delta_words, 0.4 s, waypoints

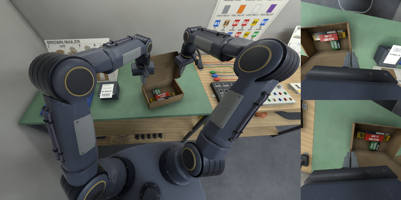R 188 475 527, -2 100 6, -87 1 -50, 2. L -40 475 449, -2 100 5, -99 -1 -14, 2. Base. Head -9 56. Camera 652, 0 83 56, 100 0 0

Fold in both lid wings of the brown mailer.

R left 6 down 2 near 4 cw 7 close 2 L right 8 down 1 tipaway 1 ccw 6 open 15 B500500500 E499500
